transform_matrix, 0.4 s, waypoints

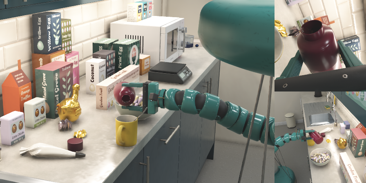R 612 238 159, 69 72 -4, 11 -5 99, 72. Camera -813 869 642, 86 -41 -29, -43 -90 2
matrix: -0.716 0.109 0.690 0.612 0.689 -0.046 0.723 0.238 0.111 0.993 -0.042 0.159; gripper: 0.072

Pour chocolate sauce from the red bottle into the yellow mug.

matrix: -0.681 0.281 0.676 0.613 0.678 -0.108 0.727 0.237 0.277 0.954 -0.117 0.159; gripper: 0.067
